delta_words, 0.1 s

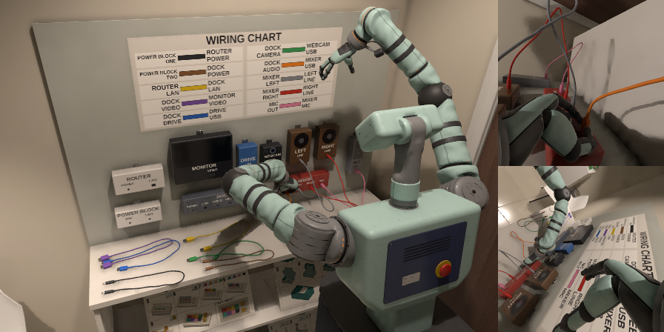R 299 316 1220, 13 85 51, -98 19 -7, 81, tips 13 -10 103, 18 89 104, 3 90 105. L 162 824 1272, -16 86 48, -97 -5 -24, 6, tips 18 -26 91, 15 -49 92, 5 -38 52. Base. Camera 921, 0 48 88, 100 -1 0

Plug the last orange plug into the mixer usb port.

R right 1 up 1 near 1 tipaway 0t500500500i500500500 L right 4 up 15 near 10 tipaway 0 open 4t500503500i500497500m500500500 B500500500
